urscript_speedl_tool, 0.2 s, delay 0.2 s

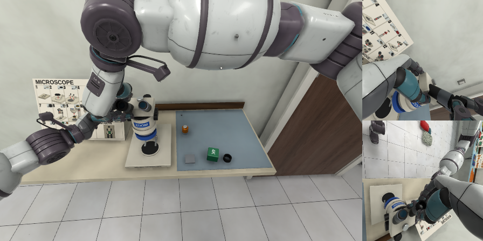R -178 270 363, -5 71 71, -70 48 -53, 26, tips 22 34 153, 34 81 155, 9 80 154. L -194 357 444, 98 0 21, 21 -13 -97, 75, tips 20 -18 156, 32 -110 157, 9 -118 154. Base. Head -3 43. Camera 1354, 0 68 74, 100 0 0

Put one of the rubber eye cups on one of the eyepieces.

speedl(in_tool([0.000, -0.001, 0.005, 0.00, 0.00, 0.00]), a=5) # right
rq_move(229) # right
set_thumb([0.000, 0.000, 0.000]) # right
set_index([0.000, 0.000, 0.000]) # right
set_middle([0.000, 0.000, 0.000]) # right
speedl(in_tool([0.000, 0.000, 0.000, 0.00, 0.00, 0.00]), a=5) # left
rq_move(126) # left
set_thumb([0.000, 0.000, 0.000]) # left
set_index([0.000, 0.000, 0.000]) # left
set_middle([0.000, 0.000, 0.000]) # left
set_base([0.000, 0.000, 0.00])
set_head([0.00, 0.00])
